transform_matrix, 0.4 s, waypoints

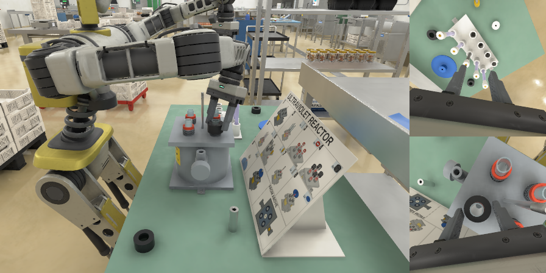R 388 -41 199, -25 -24 -94, -69 73 0, 57. L 420 380 331, 0 0 -100, -64 77 0, 44. Base. Camera 370 -763 523, -2 89 -45, 100 3 1
right matrix: -0.683 -0.686 -0.252 0.388 -0.644 0.728 -0.236 -0.041 0.346 0.001 -0.938 0.199; gripper: 0.057
left matrix: -0.765 -0.644 0.001 0.420 -0.644 0.765 -0.003 0.380 0.001 -0.004 -1.000 0.331; gripper: 0.044
base: 0.000 0.000 0.000

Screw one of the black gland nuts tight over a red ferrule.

right matrix: -0.934 -0.099 -0.343 0.389 -0.092 0.995 -0.036 -0.043 0.345 -0.002 -0.939 0.199; gripper: 0.016
left matrix: -0.765 -0.644 0.001 0.420 -0.644 0.765 -0.004 0.380 0.001 -0.004 -1.000 0.331
